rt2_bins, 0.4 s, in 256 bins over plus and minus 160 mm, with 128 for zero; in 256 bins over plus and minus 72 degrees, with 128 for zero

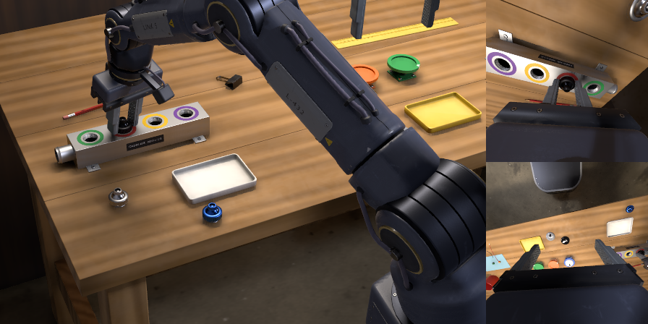R 441 67 290, 0 0 -100, 0 100 0, 110. L 641 456 56, 24 9 -97, -35 94 0, 31. Camera -518 657 876, 74 -27 -61, -33 -94 2

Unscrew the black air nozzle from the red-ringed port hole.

0 128 128 128 128 128 128 0 128 128 128 128 128 193 202
